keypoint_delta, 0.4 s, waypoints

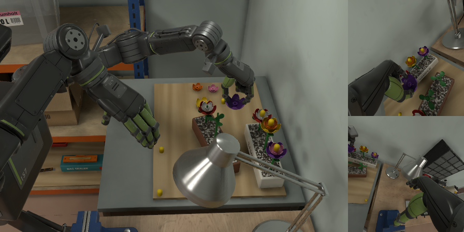R -94 603 576, 0 100 0, 93 0 -37, 96, tips 15 -12 123, 21 106 124, 4 106 125, -13 107 122, -28 104 102. L 184 771 850, -2 100 1, -98 -2 18, 22, tips 15 -20 125, 15 -70 125, 6 -44 67, -10 -41 60, -21 -40 54. Base. Camera 998, 0 70 71, 100 0 0

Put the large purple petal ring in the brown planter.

R500500499 L476474417515499503484499500t500495499i501506499m500500500r500500500l501501501 B500500500
